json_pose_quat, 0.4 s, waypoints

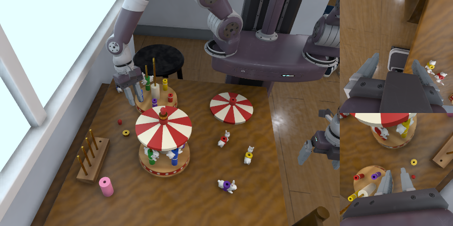R 293 -493 135, 22 26 -94, 73 -68 -1, 26. L 467 144 126, 0 0 -100, 0 -100 0, 94. Base. Camera 982 -248 829, -67 -11 -73, -16 99 0
{"right": {"position": [0.293, -0.493, 0.135], "rotation": [0.073, -0.903, -0.394, -0.156], "gripper": 0.026}, "left": {"position": [0.467, 0.144, 0.126], "rotation": [0.001, -1.000, 0.000, 0.001], "gripper": 0.094}, "base": [0.000, 0.000, 0.000]}

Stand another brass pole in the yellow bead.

{"right": {"position": [0.368, -0.547, 0.165], "rotation": [0.018, -0.980, -0.097, -0.175]}, "left": {"position": [0.466, 0.144, 0.127], "rotation": [0.000, -1.000, 0.000, 0.001]}}
